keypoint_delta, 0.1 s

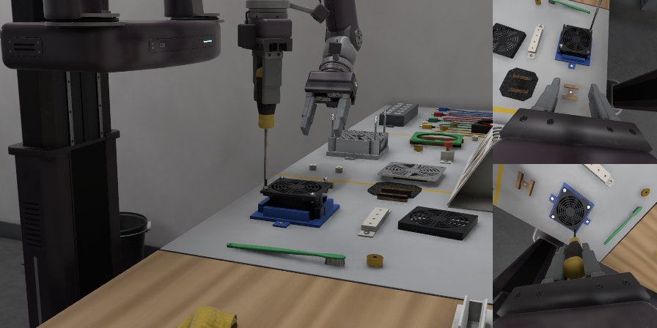R 33 132 1049, -1 100 0, 32 0 -95, 30. L 148 221 1239, -26 74 -62, -92 1 40, 55. Base. Camera 1163, 0 23 97, 100 0 0

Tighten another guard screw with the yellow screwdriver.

R500498499511499472490499528 L500500500 B500500500
